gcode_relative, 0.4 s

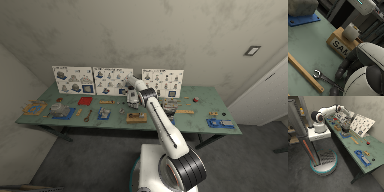R 582 274 800, -6 -1 -100, -97 -24 6, 11, tips 24 44 155, 25 90 157, 9 62 105, -14 57 94, -30 55 84. Base. Head 3 49. Camera 20 162 1632, 65 3 -76, 5 -100 0

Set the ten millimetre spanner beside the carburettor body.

G91 G1 X-0.1 Y-0.7 Z-2.1 A-0.1 B-0.4 C0.0 S9.5
M100 (thumb) -0.1 2.1 -0.2
M100 (index) 0.0 -2.3 0.1
